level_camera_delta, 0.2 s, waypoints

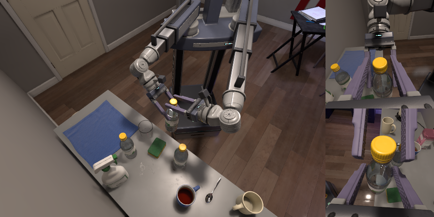R 31 606 408, 58 65 -50, -65 0 -76, 59. L 27 530 411, -73 33 60, 63 0 78, 46. Camera 868, -2 81 58, 100 2 0

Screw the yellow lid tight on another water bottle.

R500499500500500500490 L499499500500479500500
